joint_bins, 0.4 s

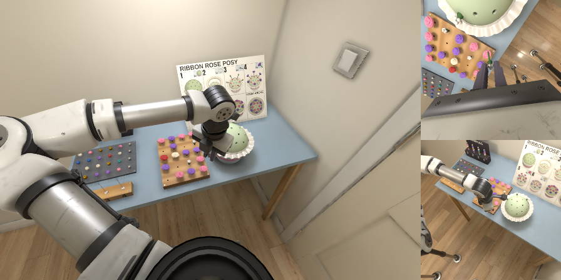R joints -65 107 84 132 82 85 -35, 615 -2 921, 12 8 -99, -53 -84 -14, 15. Torso joints 586. Base. Camera 250 -1 1378, 69 -1 -72, -1 -100 0

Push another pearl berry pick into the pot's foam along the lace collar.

134 124 123 136 146 105 65 29 128 128 128 128
